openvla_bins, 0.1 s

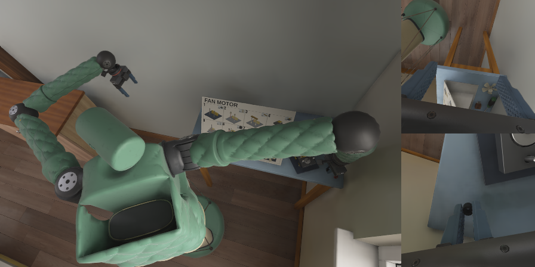R 695 197 1199, 15 47 87, -24 -84 49, 14. L -397 -259 1258, 34 51 79, 35 -85 39, 90. Base. Camera 1296, -15 -47 -87

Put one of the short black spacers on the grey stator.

116 116 123 128 128 128 26 128 128 128 128 128 128 208 128 128 128
